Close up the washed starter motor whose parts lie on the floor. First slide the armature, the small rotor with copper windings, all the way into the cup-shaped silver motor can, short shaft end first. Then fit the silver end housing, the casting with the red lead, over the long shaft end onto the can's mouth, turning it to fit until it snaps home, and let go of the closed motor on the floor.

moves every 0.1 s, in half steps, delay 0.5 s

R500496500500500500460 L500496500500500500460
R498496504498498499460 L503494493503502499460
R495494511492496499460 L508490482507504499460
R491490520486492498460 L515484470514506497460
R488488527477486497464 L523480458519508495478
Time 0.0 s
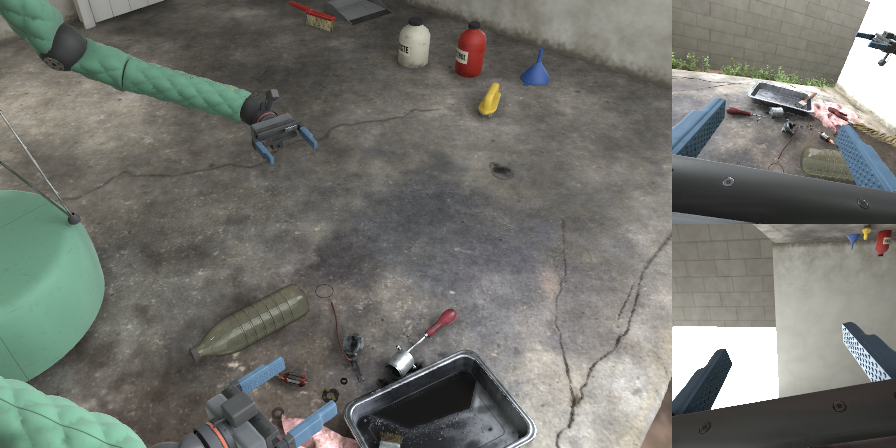C542 R488677362575507566434521572110e330654369 L471699537553507416415499447110e323651589

R486486533472482494500 L528474447524510495500
R483488538472480494500 L531472439526512496500
R483486538469480495500 L534470438528512495500
R482486536469482495500 L534472438528512495500
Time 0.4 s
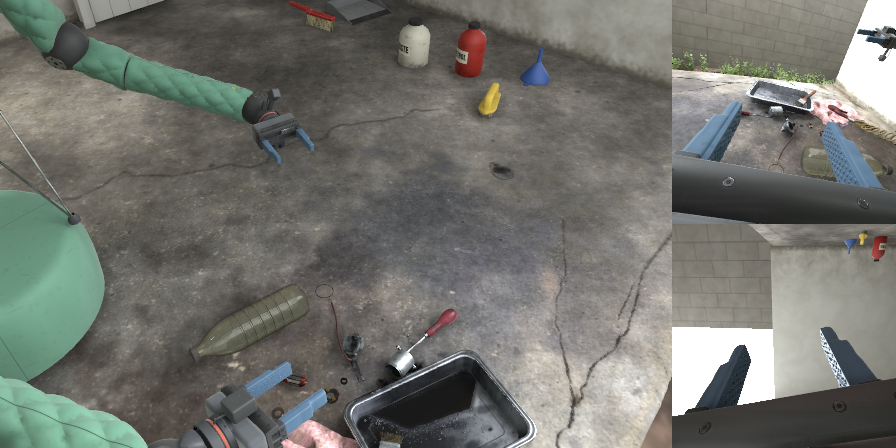C542 R487676363574510567433524570070e329654368 L472698534551510415414502448070e325651589

R481486538469482495500 L533470436528512495500
R484486537469480495500 L534470436528514495500
R484484537469480495500 L534468438528514495500
R484484537469480495500 L534468436528512495500
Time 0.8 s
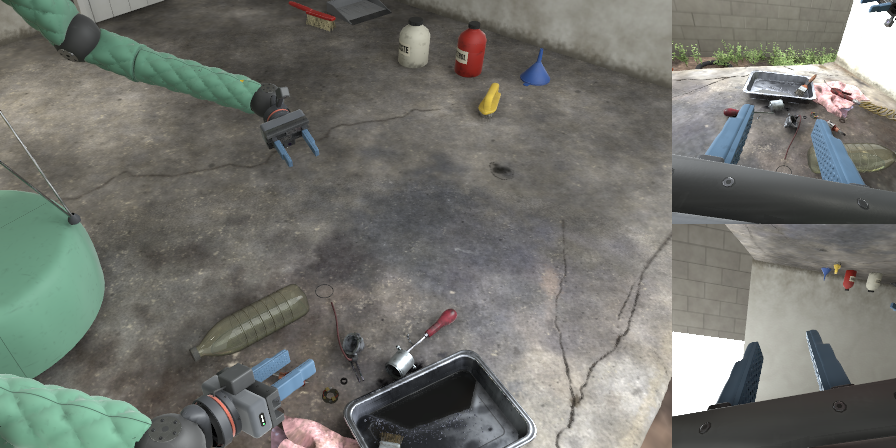C542 R484674371565522573426539554035e327653363 L478693522545524414411514457058e333647593

R482486536472482494500 L534470438528512495500
R485486535472482494500 L535470439528514495500e578470477
R485488535469480495500 L535468439530514496500e576470470
R486484533469480495500 L534468438530512496500e578468466
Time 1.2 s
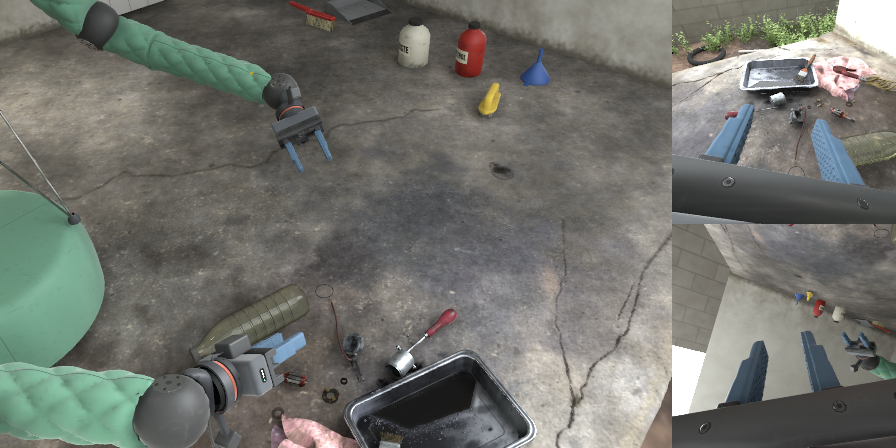C542 R481672379555537575421552532034e325650356 L486688508538540417408526470058e347641596

R483484534469480495500 L535468441528512495500
R483484534469480495500 L535468439528512495500
R483486534469482495500 L535468439528512495500
R484486532469482495500 L535468441528512495500
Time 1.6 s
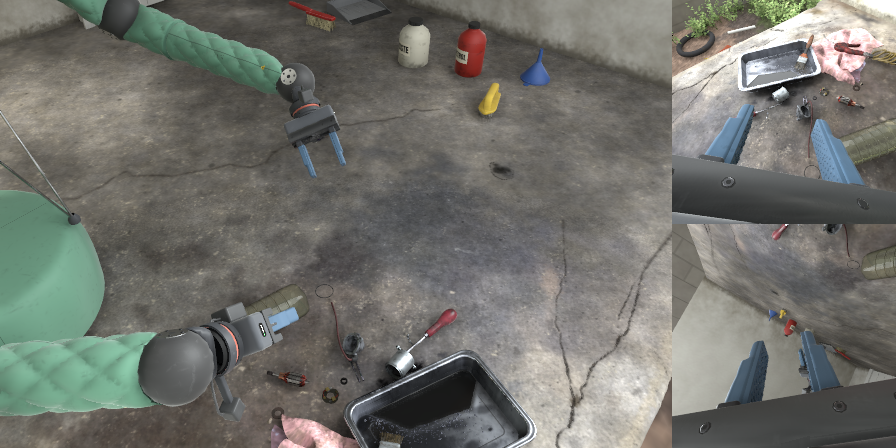C542 R478670387547552572421560509034e325647349 L494682494533556424407534485058e363633594

R486484533471480496500 L534466443528512495500
R486484533471480496500 L535466441528514495500
R486484533469482495500 L535466441528514495500
R484484532470482493500 L536468444528512495500
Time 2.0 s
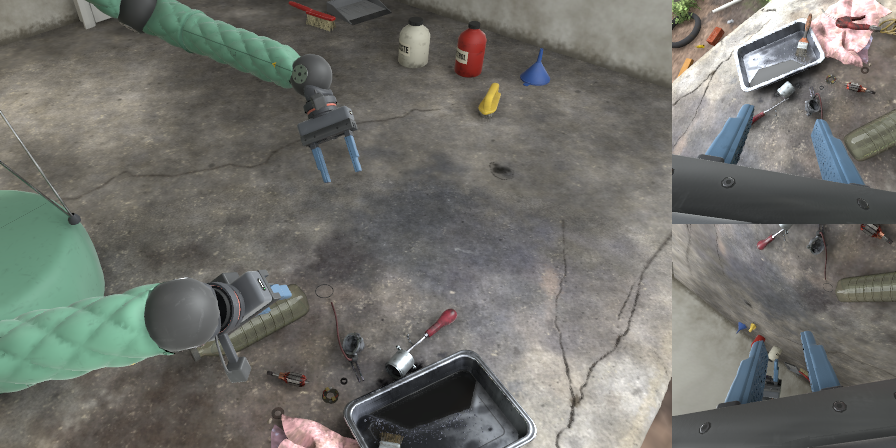C542 R474667394539566564423562482034e328642343 L502676481529570435408539502058e379626587

R484484532469480495500 L537464440529512493500
R486484533469480495500 L535466441528512495500
R486482533469482495500 L535466441528512495500
R486482531469482495500 L535464441528512495500e550450400
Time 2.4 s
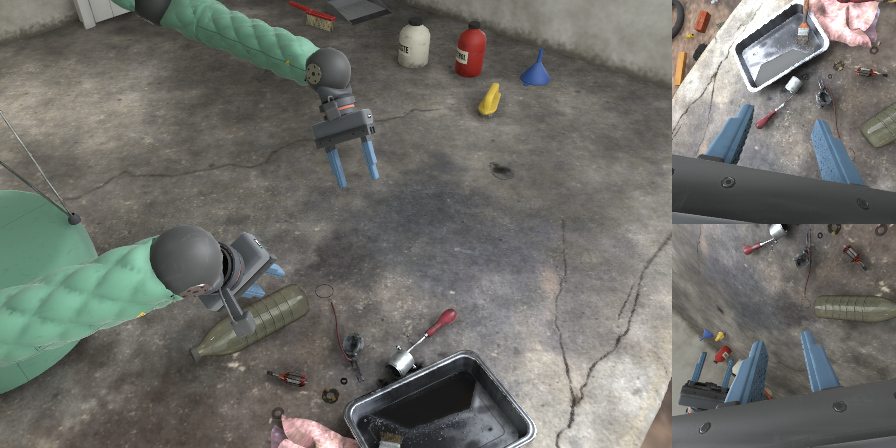C542 R471665401533578553429557458034e332638338 L509669467526582448411541520058e395617575

R487484529471482496500 L536464444528512495500
R486482531471480496500 L536464444528512495500
R486482531469480495500 L534466447527512494500
R486482533469482495500 L531466448527512494500
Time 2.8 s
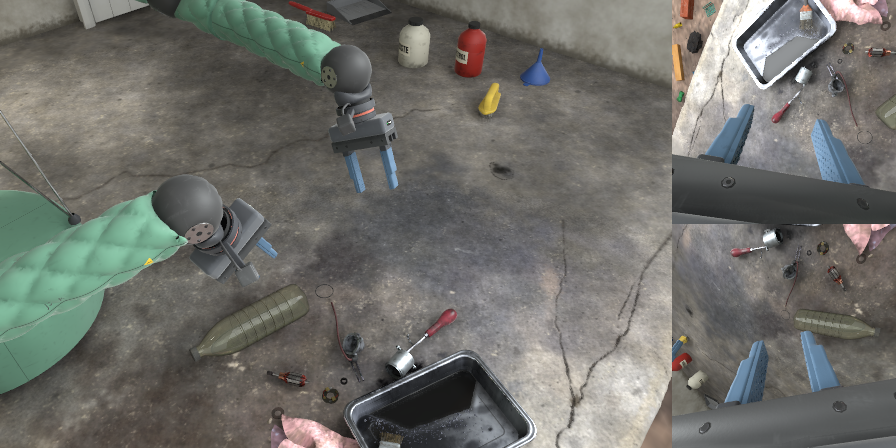C542 R468662408530588537439548436034e338634335 L518663454525590465415538537058e408606560

R486482531469482495500 L525472458522508494500
R487480534469480495500 L518478469515506496500
R488482532471482496500 L508486486508504497500
R489482530472482494500 L502490496503502499500
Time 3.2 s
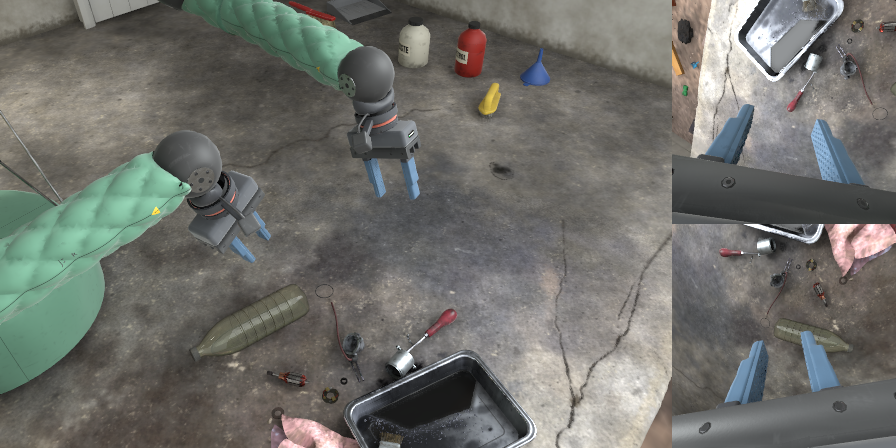C542 R466659414529594521451533419034e345631335 L526656441526595482421532552058e418594540

R490484524477486497500 L497496501
R493488516484490497500
R496492509490494498500
hold
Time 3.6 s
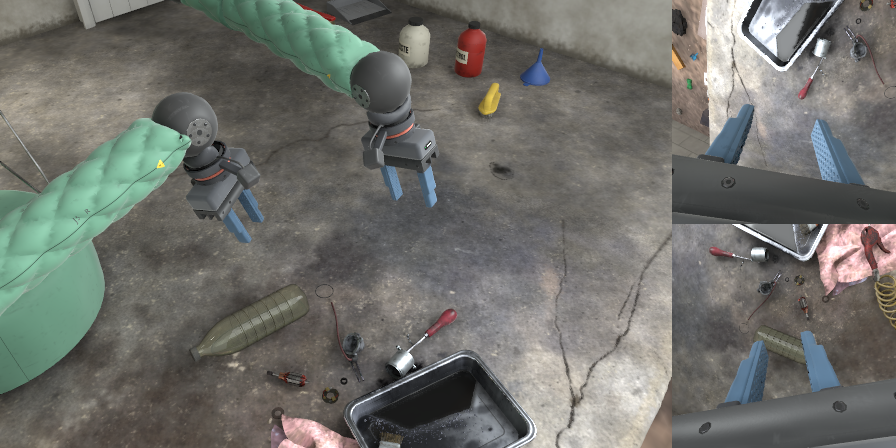C542 R463656421530595503464514408034e354628337 L531652433528596494425526561058e423584523

L497496501
hold
hold
hold
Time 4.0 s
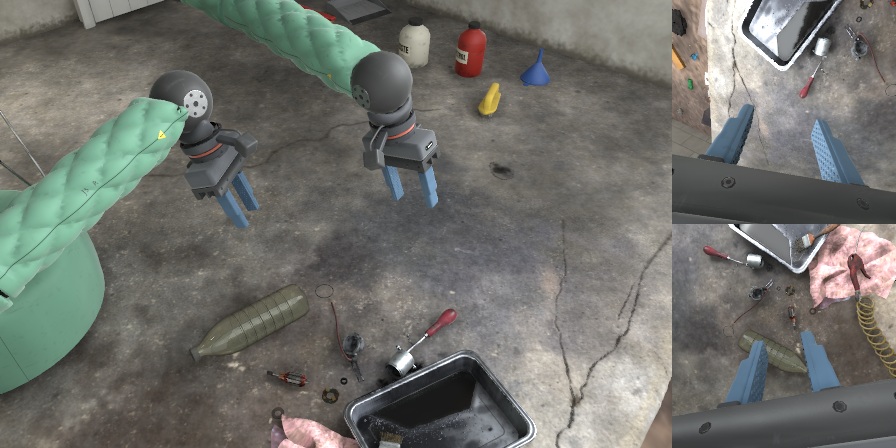C542 R462654425533594491473501404034e360626339 L531652433528596495425526561058e423583522

R497496501
R497494503 L497494501
hold
hold
L497494501
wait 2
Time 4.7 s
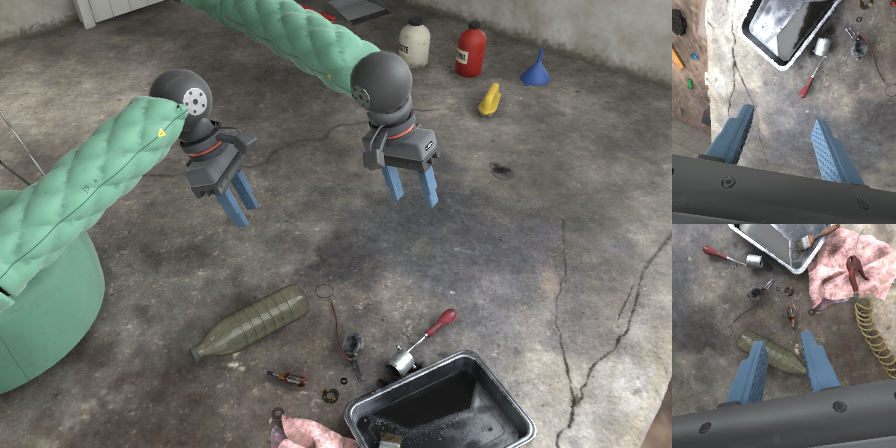C542 R462654426533594491474500403034e361626339 L531652433528596495425526561058e423583522

R500500500 L497500501
R500506500e504508502 L497506501e496514479
R499514502e505518502 L497512501e496522479
R499520502e503526503 L499520502e497526481
R499524502e503530503 L499524502e499528482
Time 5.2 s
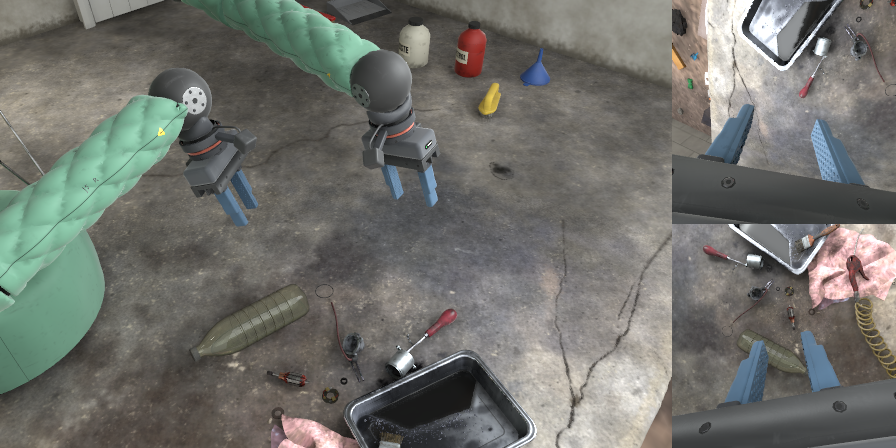C542 R461653426533594491474500403034e361626339 L531651433528596495425526561058e423583522

R497530501e503536503 L497530501e499534482
R498536499e503542503 L497536501e499538482
R500542500e500546504 L499542502e498544480
R499548502e500546504 L499546502e496546479
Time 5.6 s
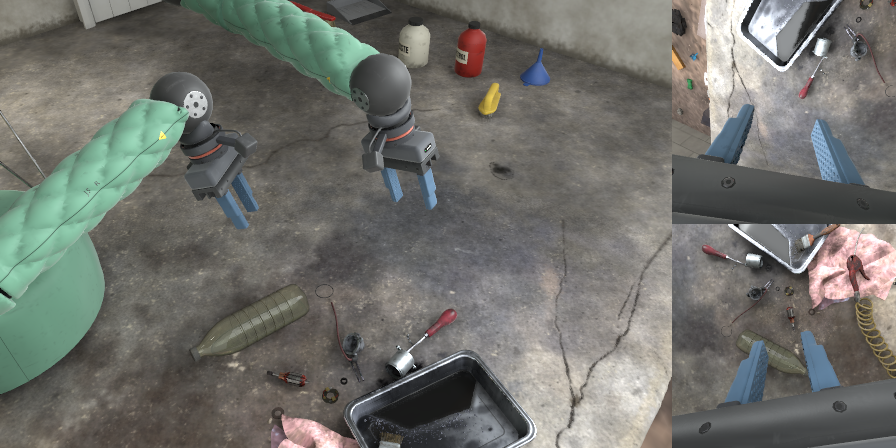C542 R461656426533594491474500403034e361628339 L531653433528596495425526561058e423586522

R499546502e500544504 L497546501e496544479
R498540499e500544504 L497540501e497540481
R498538499e500544504 L499536502e497540481
R499538502e503542503 L499536502e497542481
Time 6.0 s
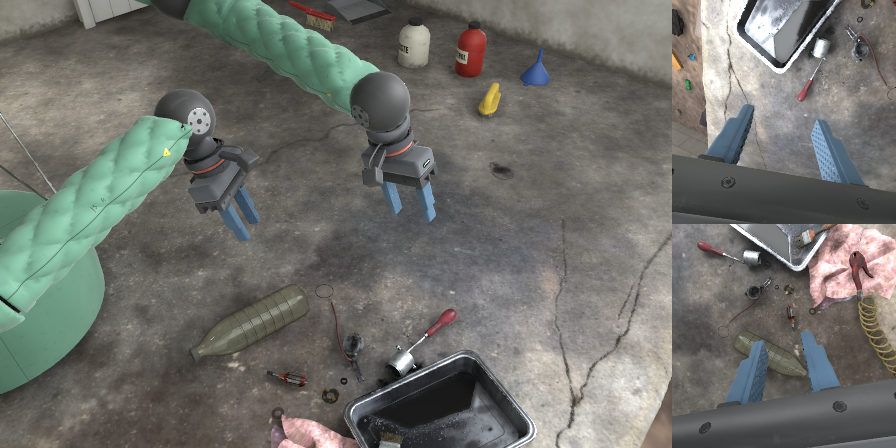C542 R461663426533594491474500403034e361635339 L531661433528596495425526561058e423593522

R499538502e503542503 L497538501e497542481
R499534502e503542503 L497534501e498540484
R500536500e500544504 L499534502e498540484
R500538500e500544504 L499538502e497542481
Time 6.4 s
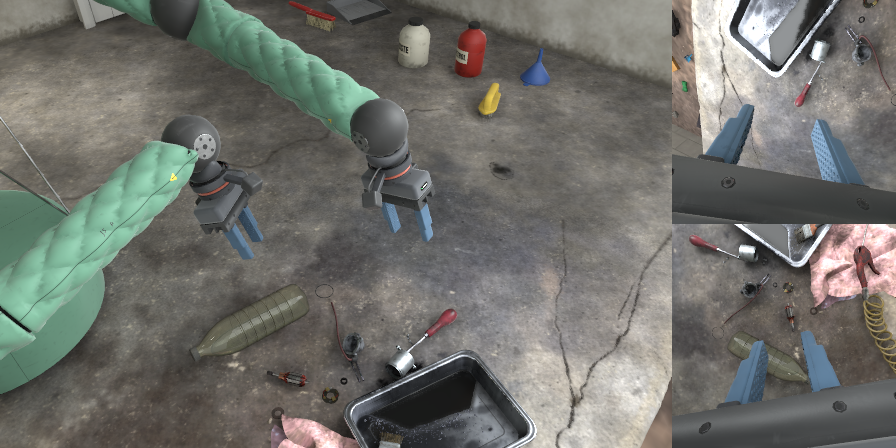C542 R462674426533594491474500403034e360645339 L531672433528596495425526561058e423603521

R497538501e501542503 L497538501e497542481
R497538501e501542503 L497536501e498542484
R500536500e503542503 L499532502e498540484
R500538500e500544504 L499538502e498542484
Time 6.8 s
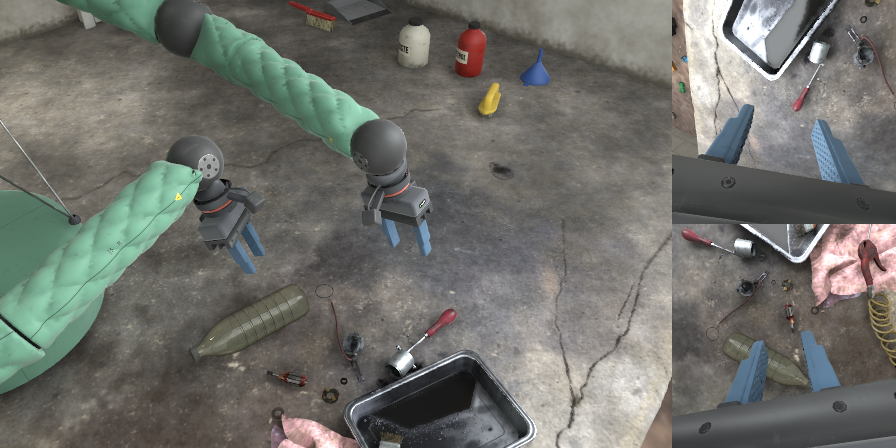C542 R461682426533594491474500403034e361654339 L531680433528596495425526561058e423612521

R499538502e501544503 L498540499e498542484
R499542502e501546503 L498540499e498544484
R500538500e501546503 L498536499e498544484
R498540499e500544504 L497540501e496544483
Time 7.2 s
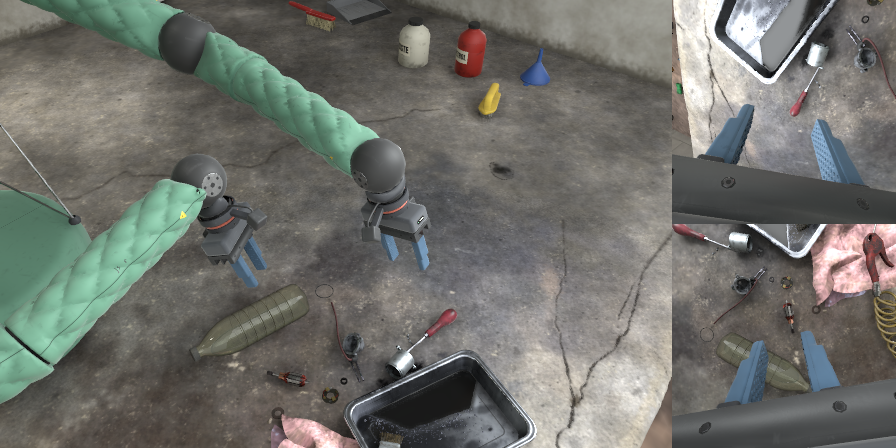C542 R461691426533594491474500403034e360663339 L531689433528596495425526561058e423621521

R499536502e501542503 L499536502e497542486
R499538502e501542503 L499536502e497542486
R500538500e501544503 L499536502e497544486
R498540499e498544504 L497540501e497544486
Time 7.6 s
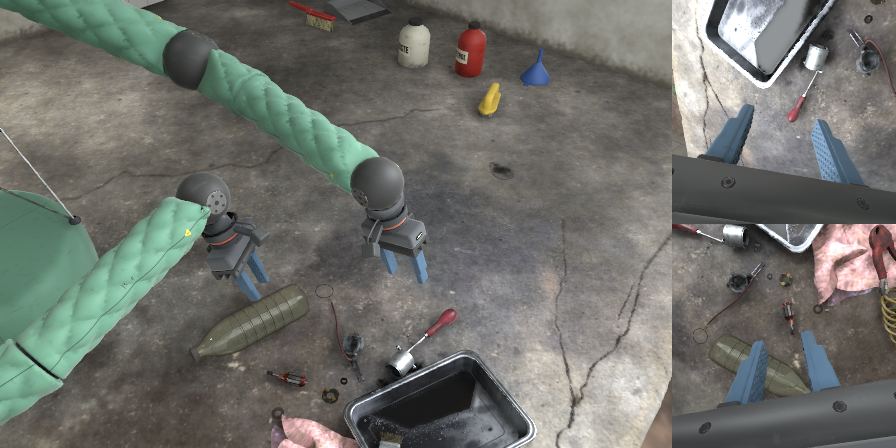C542 R462701426533594491474500403034e361672339 L531699433528596495425526561058e423630521

R500538500e500544504 L498538499e497544486
R499538502e500544504 L500538500e498544484
R499536502e501542503 L499534502e497542486
R500536500e499542502 L497536501e497542486
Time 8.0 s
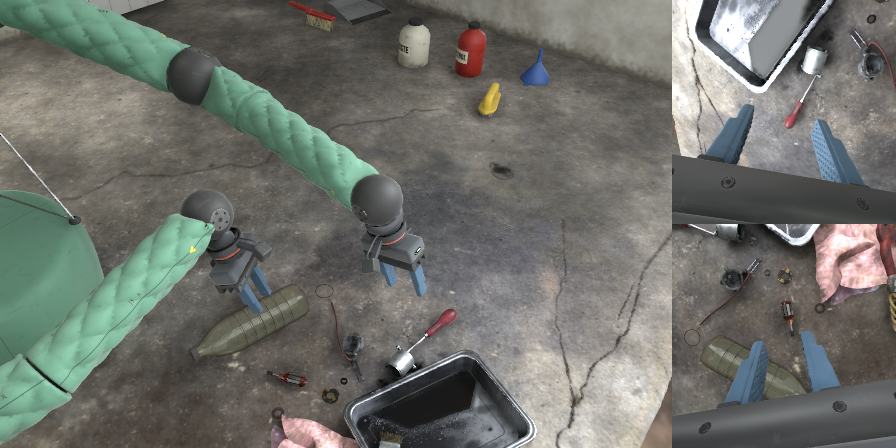C542 R461710426533594491474500403034e361681339 L531707433528596495425526561058e423639521

R500534500e501542503 L498536499e497542486
R498536499e501544503 L498536499e497542486
R500540500e498544504 L499538502e497544488
R500540500e498544504 L499538502e497544488
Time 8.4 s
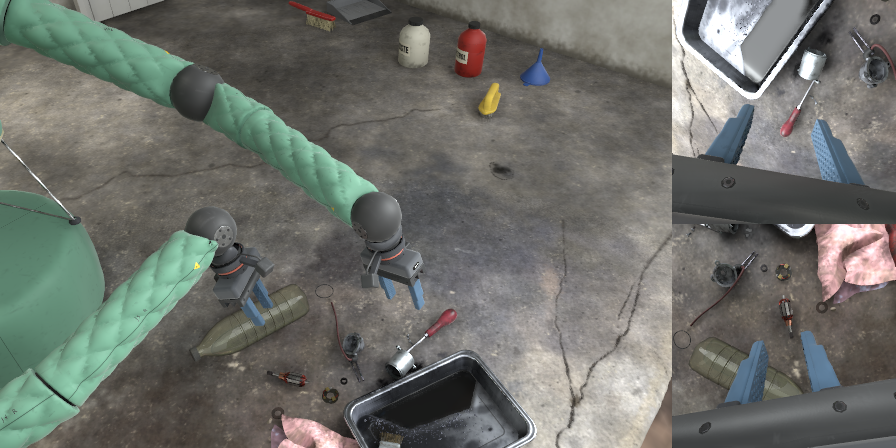C542 R461719426533594491474500403034e361690339 L531717433528596495425526561058e423648521

R499536502e501544503 L499536502e497544488
R499538502e501544503 L498536499e497544486
R500538500e499544502 L498538499e497544488
R498538499e499544502 L500538500e497544488
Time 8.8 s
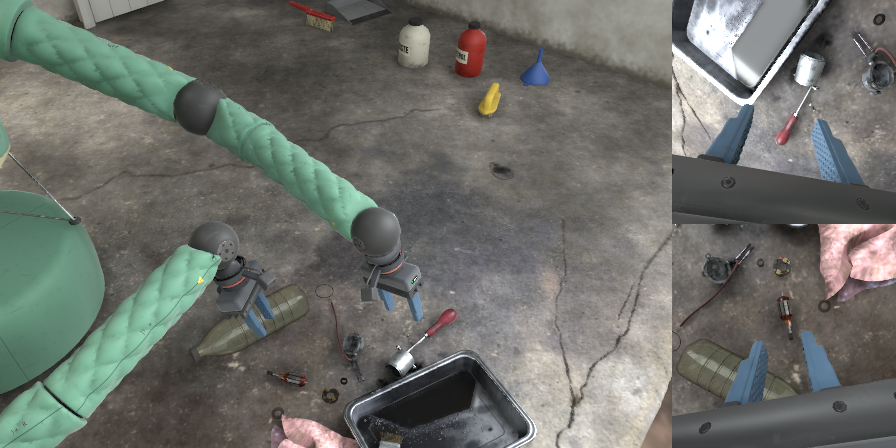C542 R461728426533594491474500403034e361699339 L531726433528596495425526561058e423657521

R500538500e499544502 L499538502e499544488
R500538500e498544504 L497538501e497544488
R500536500e498542504 L500534500e497542488
R500532500e501540503 L500530500e499540488
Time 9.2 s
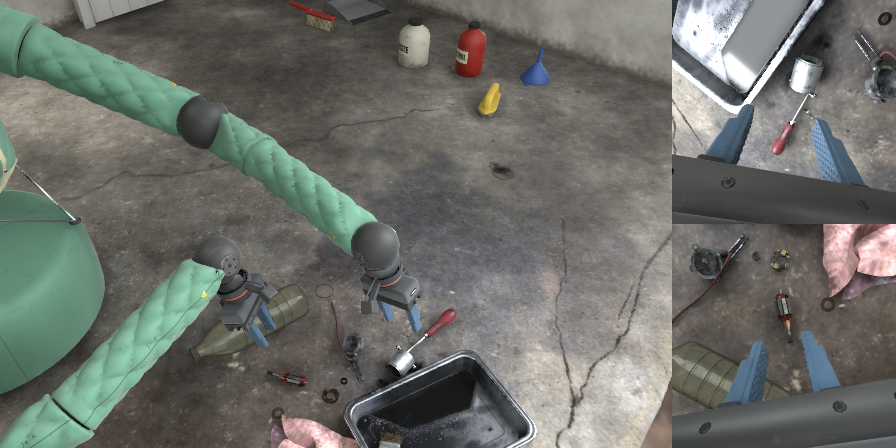C542 R461737426533594491474500403034e361708340 L531735433528596495425526561058e423666521

R500524500e504538502 L500524500e499538493
R500516500e502530501 L497518501e499532493
R499510502e501520503 L497510501e498520490
R500504500500500500500 L500502500
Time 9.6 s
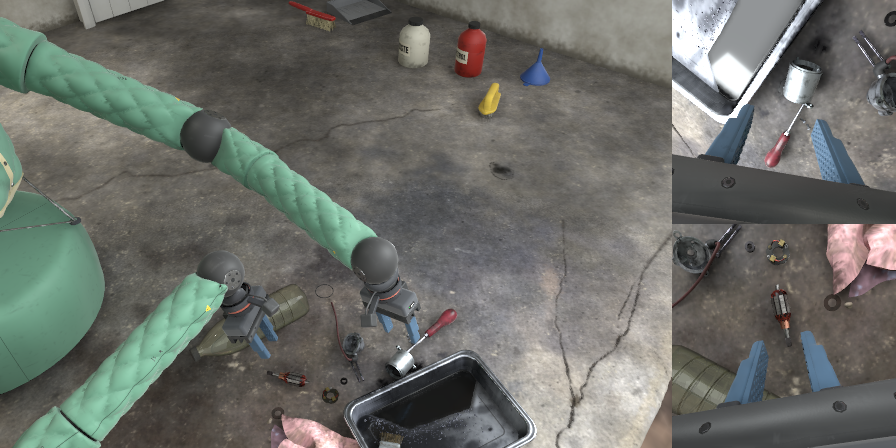C542 R461746426533594491474500403034e361718340 L531744433528596495425526561058e423675521

hold
hold
hold
R501516503 L501518503
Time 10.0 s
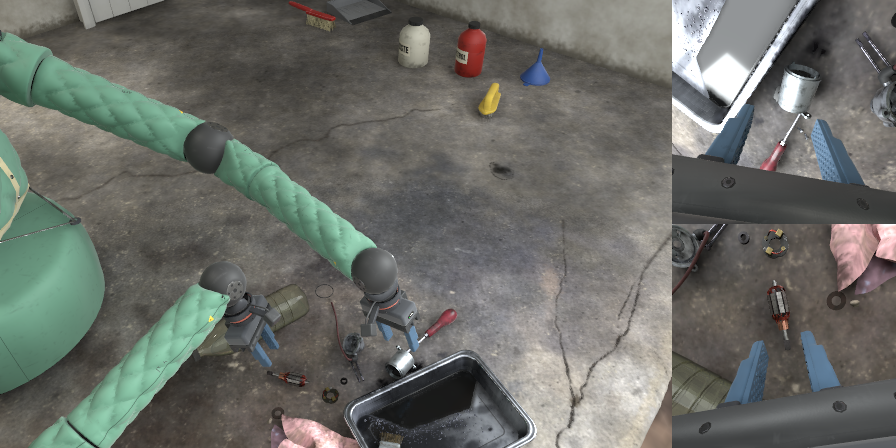C542 R461752426533594491474500403034e361725339 L531750433528596495425526561058e423682521

R505536502 L502538505
R509556504 L502558505
R512564503500502500500 L505562504
R510556502 L505556502
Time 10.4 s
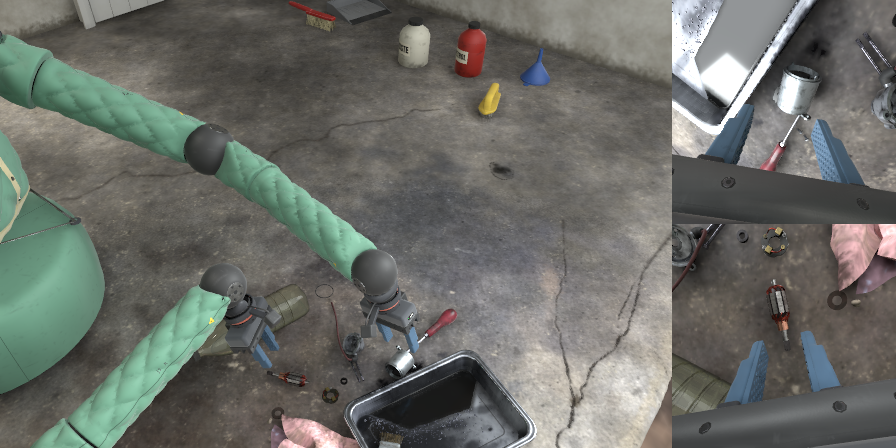C542 R461753426533594491474500403034e361726339 L531751433528596495425526561058e423683521

R506540501 L505540502
R503524499 L503522499
R503516499 L500514500
L499506502
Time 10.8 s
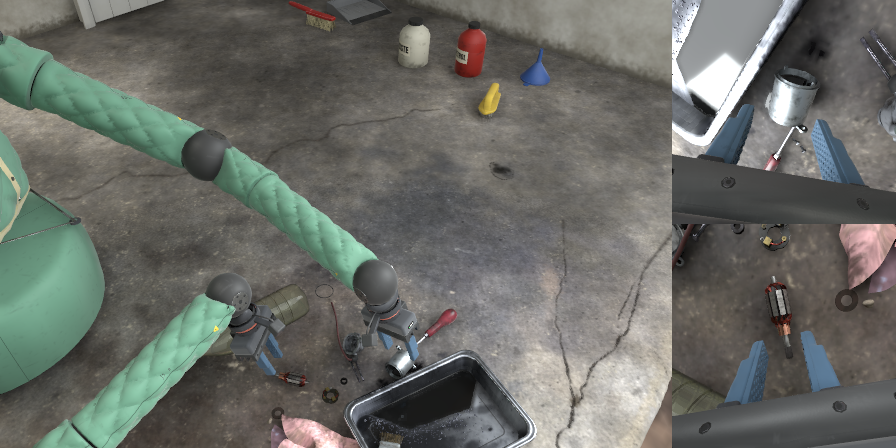C542 R463762426533594491474500404034e360728341 L532761434528596495425525561058e422685518

R500500500
hold
hold
R499496502500500500466 L500496500500500500460
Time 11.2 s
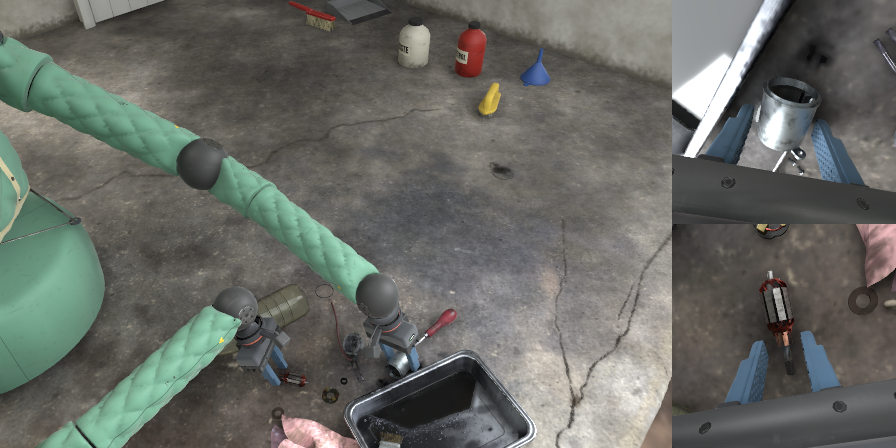C542 R464771426533594491473500404034e358730343 L533769434528596494425526561058e420687512

L500496500500500500460
R500498500 L498496499500500500460
L497496501500500500460
L497496501500500500490
L497496501500500500490
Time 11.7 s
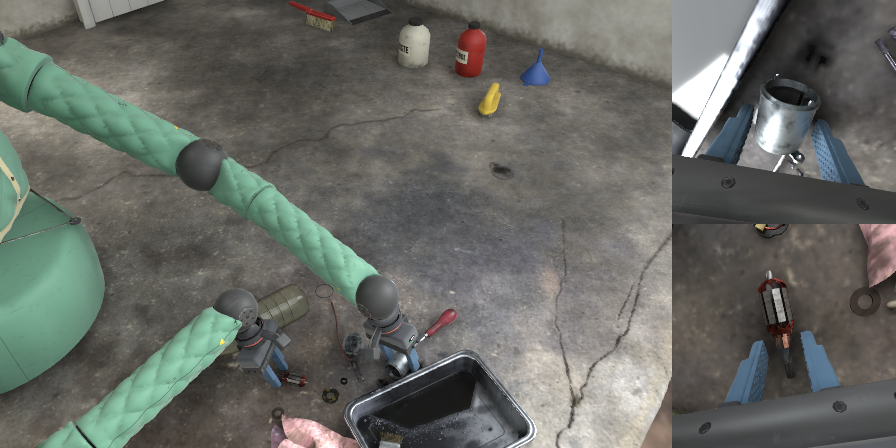C542 R465772426533594491473500404034e358731343 L533770434528596495425526561058e420687512

R500496500 L500494500498500499490
R500482500500498500500 L500482500
R497466501501494503500e509488489 L498464499495502498500
R495442502507490505500 L496438500490502493500
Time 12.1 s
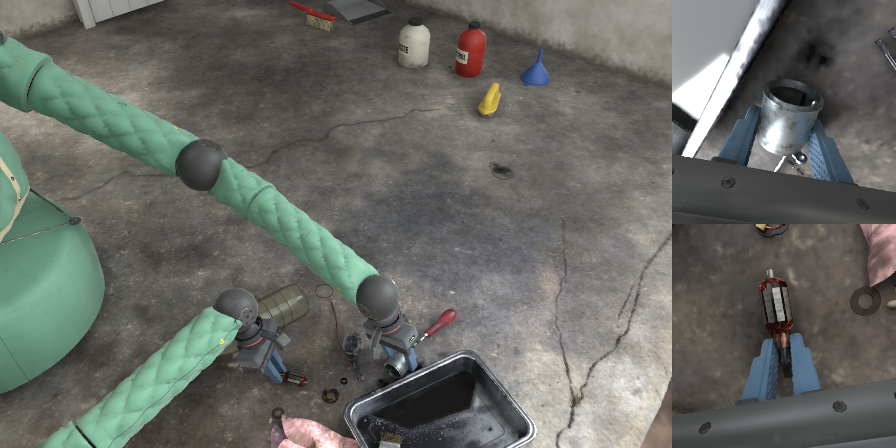C542 R465772426533594491473500404014e358731343 L533770434528596495425525561046e420687511

R488428501510484507500 L486424503485504494500e501516572
R478430501513478510500 L463426505478506490500
R466444503517476512500 L441444509474506489500
R460450502519472512500 L423456516471508487500
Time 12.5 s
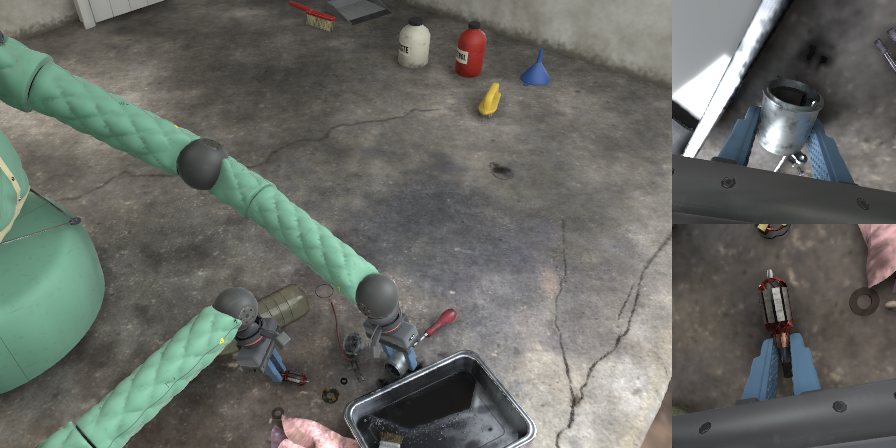C542 R464770427533594492474500403014e358730343 L533768434529596494425526561046e420687513

R456452500519472512500 L410460517468508488500
R456456500518472514500 L404464519466508487500e439566615
R455454502518472514500 L405464517467510486500e433564604
R455448502518470514500 L404466519467510486500
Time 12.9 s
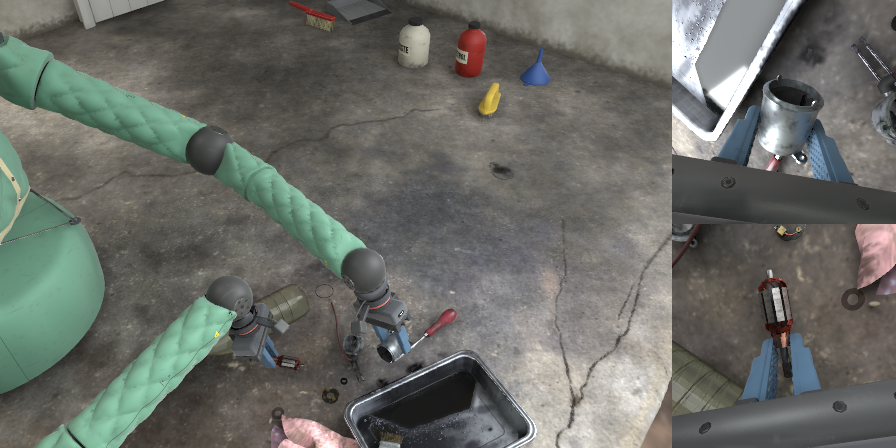C542 R461757427527596504487507401014e360726338 L527754435535592481430539559046e421690531

R456442505519470512500 L402464520467508486500
R458432510520472513500 L400464519467508486500
R460424515520472515500 L402462518467510486500
R470430518516474514500 L407464518469510486500
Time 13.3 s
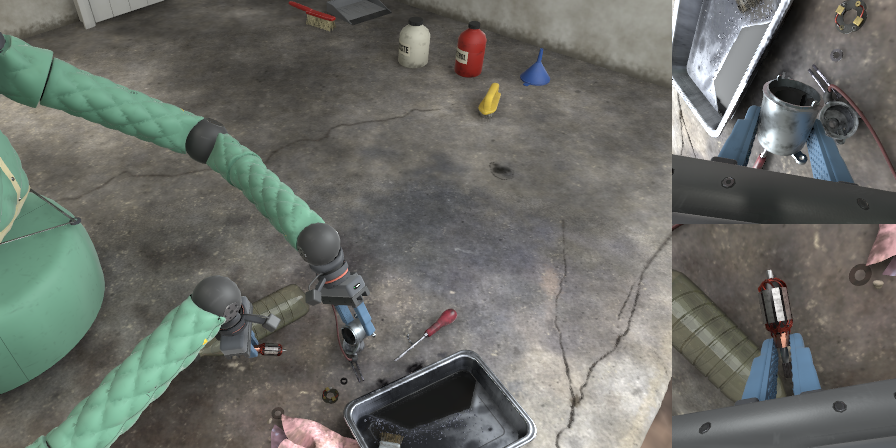C542 R451747427514597521507521402014e357721330 L508746438541581459438558552046e411702559

R483440519513478510500 L412466521469508486500
R506466522508486506500 L434474515476506490500
R524490526505494504500 L459482508485504494500
R534502526 L479490504493502497500
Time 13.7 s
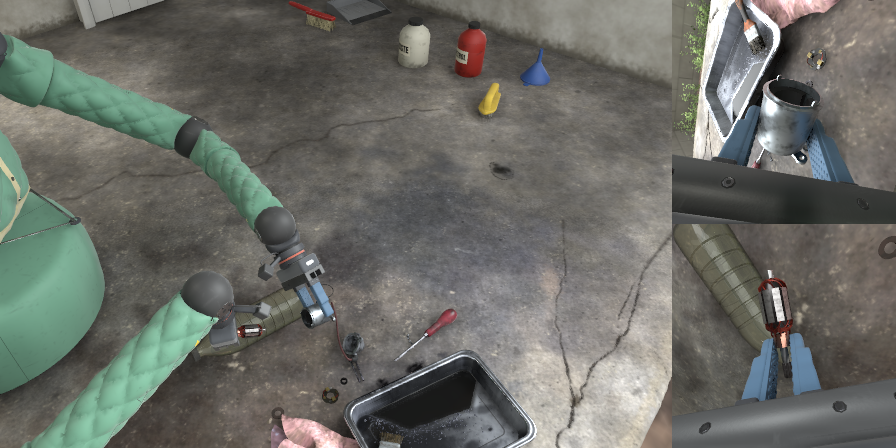C542 R442734429499593536524536410014e356717325 L487739443546564439448575540046e396713580

R536506522
R528506516
R519502512501500498500
R508500506
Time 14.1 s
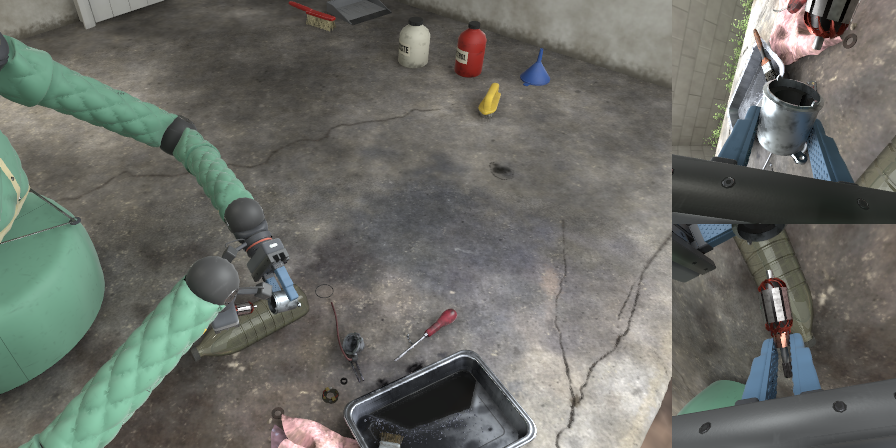C542 R440725433487589543533545417014e361715327 L470733446547547426456586527046e381720593

hold
hold
R500496500
hold
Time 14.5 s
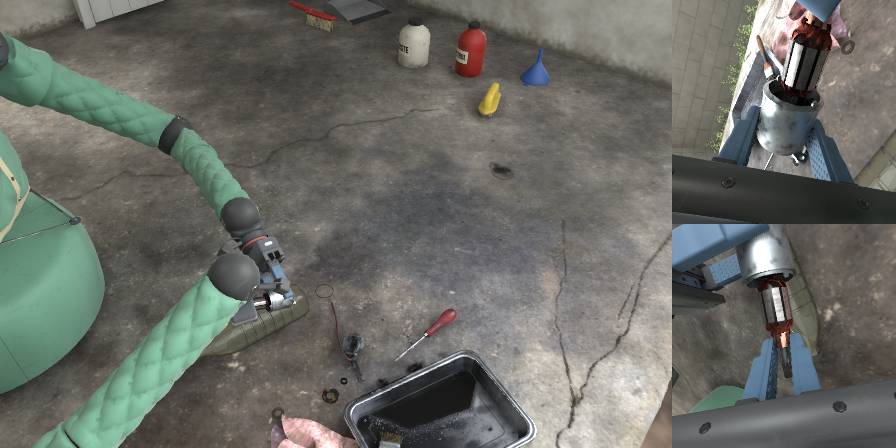C542 R447726438486589544533546417014e367717333 L469732447547546425457587526046e379721595

hold
hold
L500496500
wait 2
L500496500
R503498499500498500500
R507498499500496500500
R508498501
R507498503
R508498506
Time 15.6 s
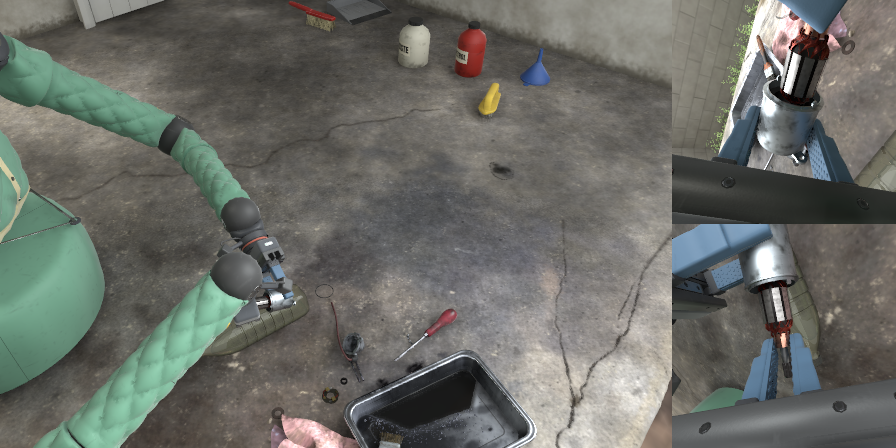C542 R448727438487589544533546418014e368717334 L469732447547546425457587526046e379721595

R510498507
R510500507
R508500506
R508498506
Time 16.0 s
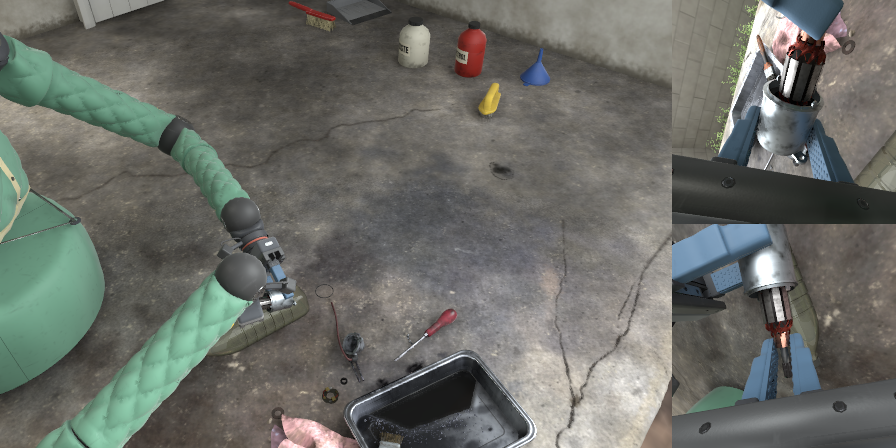C542 R449727438486589544535546418014e369717334 L469732447547546425457587526046e379721595

R508498506
R510500507
R510500507
R508498506
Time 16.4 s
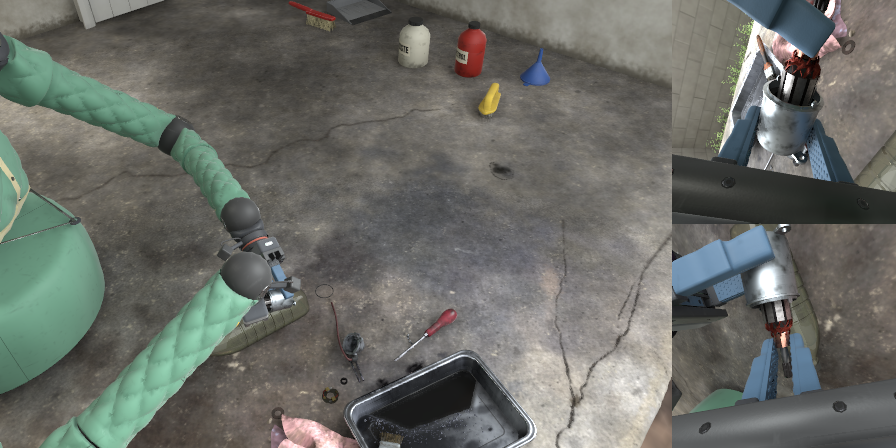C542 R451728439486589544535546418014e370717336 L469732447547546425457587526046e379721595

R508498506
R508500506
R507500505
hold
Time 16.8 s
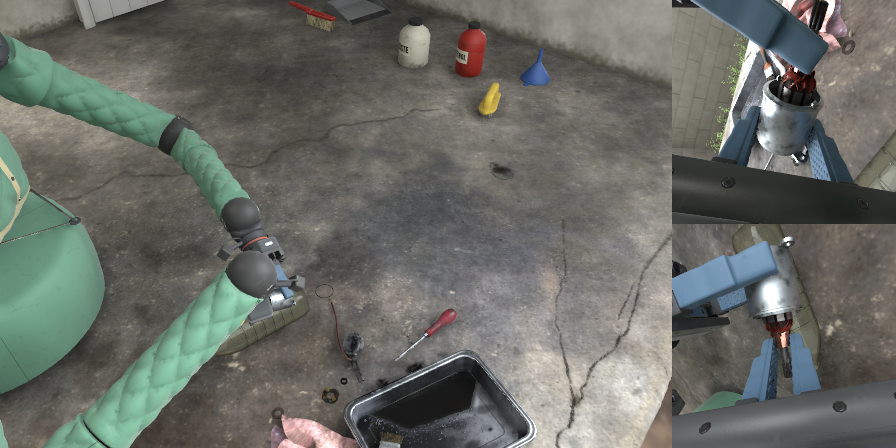C542 R454729441486589544535546418014e372717338 L469732447547546425457587526046e379721595

R504496502
hold
hold
R499498502501500498516
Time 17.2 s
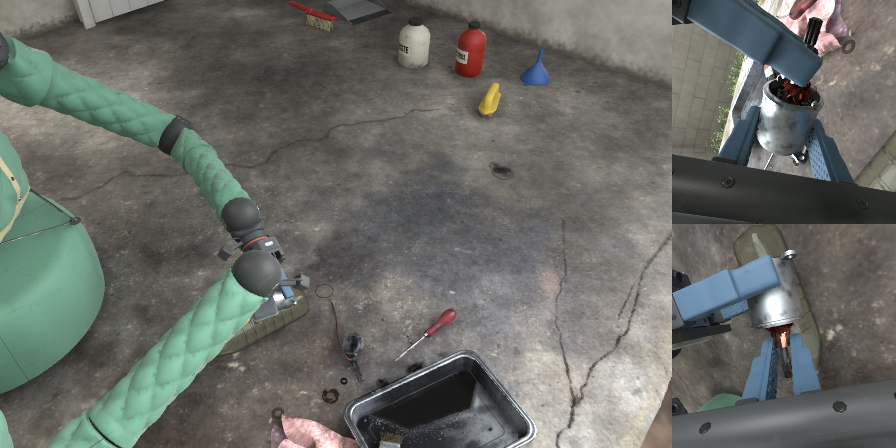C542 R455729442486589544535546418014e373717339 L469733447547546425457587526046e379721595

R496494498 L496496498
R496484494 L505498504497500501500
R496474485500500500536 L516498514498500505500
R502472475495498502500 L520496524496502514500
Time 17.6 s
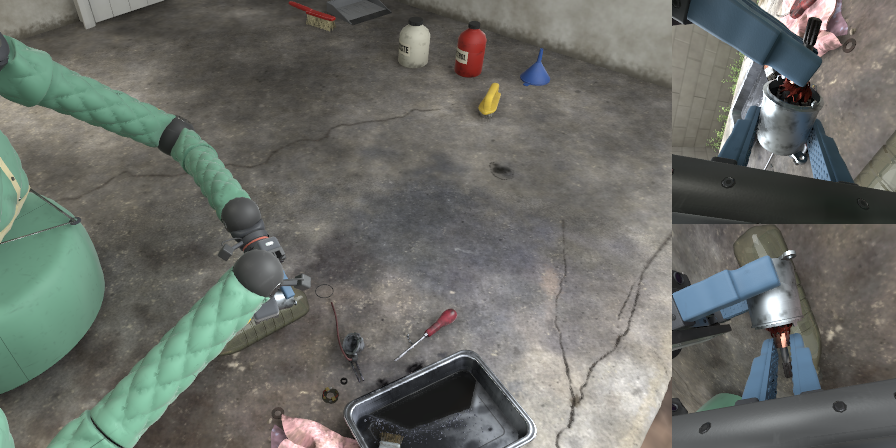C542 R456729442485589543535546418014e374717339 L469733447548546425457587526046e379721595

R513478466488498501500 L517492531495504522500
R531506468481494505500e536468498 L510488537493506530500
R549534473473492506500e556450503 L504484537491506535500
R561552476469490506500e570434509 L499482537490506537500
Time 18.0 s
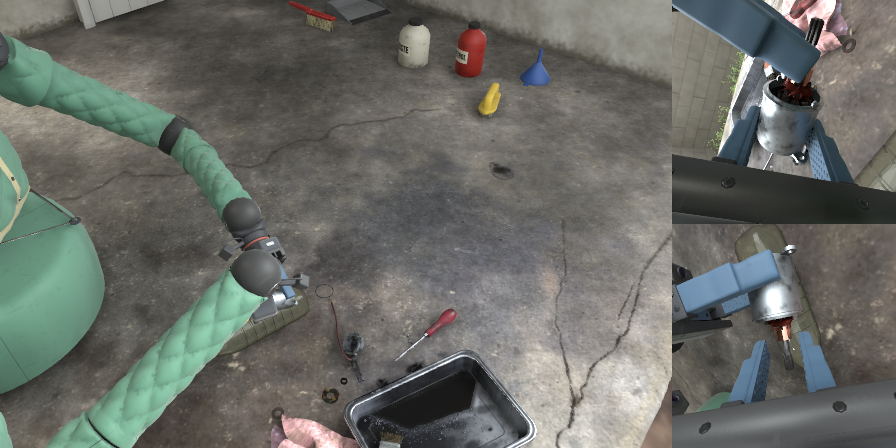C542 R455727441486589544535546418040e373717339 L470733447547546424456586525046e379721595

R565556476467490505500e573436519 L498480534492506538500
R564556478467490505500e571444531 L500480535493506536500
R500498500500500500500 L500496500500500500500
R501506498 L501502487
